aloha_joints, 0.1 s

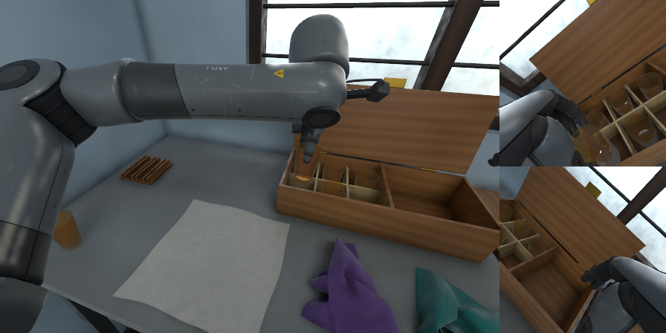R joints 73 103 -51 99 -75 72 -171, 529 -320 227, -1 0 -100, 99 17 -1, 96, tips 17 -13 122, 29 106 123, 6 107 125, -18 107 121. L joints 104 57 -75 113 78 -86 82, 570 29 202, -1 1 -100, -100 -7 1, 47, tips 16 -14 124, 26 -79 125, 6 -76 125, -13 -42 57. Torso joints 447. Base. Head 17 34. Camera 135 26 440, 79 24 -56, 30 -96 0
[1.816, 1.000, -1.307, 1.969, 1.356, -1.504, 1.439, 0.49, 0.016, -0.014, 0.124, 0.026, -0.079, 0.125, 0.006, -0.076, 0.125, -0.013, -0.042, 0.057, 1.282, 1.805, -0.890, 1.728, -1.317, 1.249, -2.979, 1.00, 0.017, -0.013, 0.122, 0.029, 0.106, 0.123, 0.006, 0.107, 0.125, -0.018, 0.107, 0.121, 0.447, 0.000, 0.000, 0.000, 0.301, 0.600]

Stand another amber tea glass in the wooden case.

[1.862, 0.825, -1.340, 1.815, 1.335, -1.588, 1.588, 0.34, 0.018, -0.031, 0.122, 0.025, -0.069, 0.124, 0.006, -0.068, 0.123, -0.013, -0.041, 0.058, 1.282, 1.806, -0.889, 1.728, -1.315, 1.248, -2.980, 1.00, 0.017, -0.013, 0.122, 0.029, 0.106, 0.124, 0.006, 0.107, 0.125, -0.018, 0.107, 0.121, 0.447, 0.000, 0.000, 0.000, 0.301, 0.600]
